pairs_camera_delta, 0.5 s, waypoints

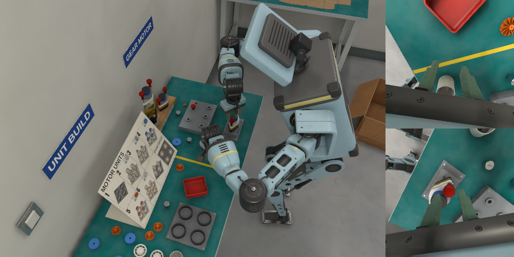R 189 -57 1608, 4 61 79, -88 40 -26, 31. L 87 149 1512, 4 61 79, -66 -58 48, 40. Base. Camera 1395, -4 -61 -79

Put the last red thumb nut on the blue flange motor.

R: position x=-43 y=-34 z=+15 rotation rx=-2.1 ry=-30.3 rz=-39.5 grip=+1 | L: position x=+0 y=+0 z=+0 rotation rx=+0.1 ry=+0.2 rz=-0.2 | base forward=+0 left=+0 turn_left=+0.0
